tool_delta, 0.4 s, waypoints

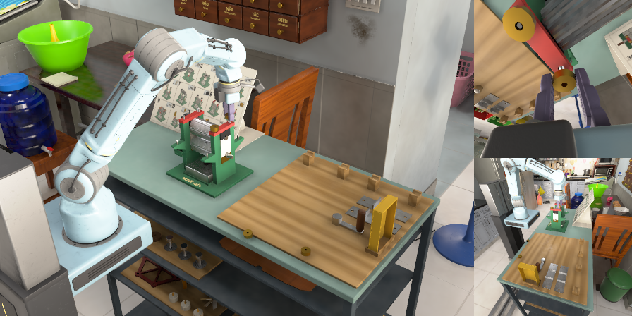R -40 729 1453, 0 100 0, -42 0 91, 24. Base. Camera 955, -1 52 86, 100 3 0

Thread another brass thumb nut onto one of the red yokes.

R503501512500500532476 B500500500
